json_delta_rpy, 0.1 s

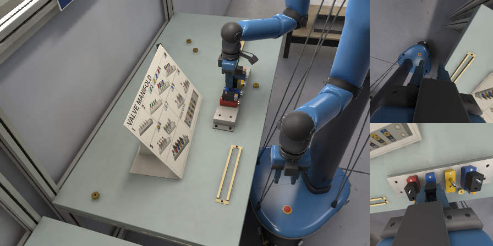R 334 -95 107, 0 0 -100, -42 -91 0, 26. L 284 393 140, 0 0 -100, 97 -26 0, 36. Base. Camera 564 875 953, -2 -68 -73, -99 12 -9

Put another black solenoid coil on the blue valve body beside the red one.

{"right": {"position": {"x": 0.2, "y": -0.4, "z": -5.4}, "grip": 0.00}}
